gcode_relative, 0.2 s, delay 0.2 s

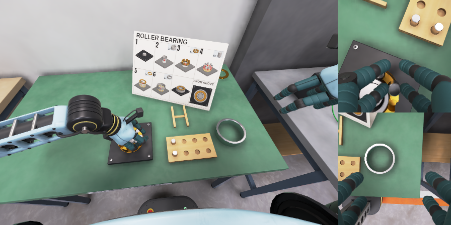R 322 -358 280, 31 2 -95, 6 -100 0, 78, tips 19 -48 131, 19 47 131, -19 47 131, -19 -47 131. L 354 78 91, 15 -39 -91, -93 -37 0, 10, tips 18 13 131, 19 -13 131, -19 -15 132, -19 15 132. Base. Camera 125 -7 538, 59 -5 -80, -9 -100 0

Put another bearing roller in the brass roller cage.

T1 G91 G1 X0.2 Y-0.4 Z-0.2 A0.0 B0.0 C0.0 S78.6
T2 G91 G1 X0.3 Y-0.1 Z-4.7 A0.0 B0.0 C0.0 S9.9
T2 M100 (middle) 0.0 0.1 -1.0
T2 M100 (ring) 0.0 -1.1 -0.2
